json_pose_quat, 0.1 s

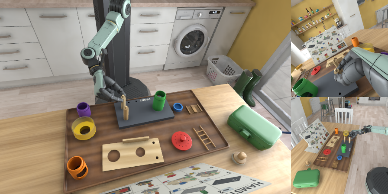R 511 -353 103, 71 53 -46, 58 -81 -3, 6, tips 20 39 149, 21 74 151, 8 55 76, -14 51 67. Base. Camera 949 -625 659, -49 48 -73, 63 77 9
{"arm": {"position": [0.511, -0.353, 0.103], "rotation": [0.169, -0.816, -0.255, -0.491], "gripper": 0.006, "thumb": [0.020, 0.039, 0.149], "index": [0.021, 0.074, 0.151], "middle": [0.008, 0.055, 0.076], "ring": [-0.014, 0.051, 0.067]}, "base": [0.000, 0.000, 0.000]}

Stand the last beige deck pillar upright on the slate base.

{"arm": {"position": [0.511, -0.353, 0.102], "gripper": 0.004, "middle": [0.008, 0.054, 0.076], "ring": [-0.013, 0.051, 0.068]}}
